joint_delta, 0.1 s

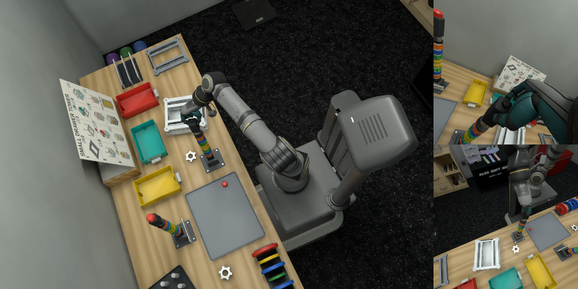R joints -44 20 -119 102 54 75 -56, 326 -272 1168, 9 18 -98, 92 -40 1, 14, tips 13 21 104, 14 57 105, 6 37 53. Torso joints 555. Base. Camera 290 330 2268, -1 -40 -92, -91 38 -16

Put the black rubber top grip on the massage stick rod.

R500500501508502494495487t503527490i503472489m500500500 B500500500
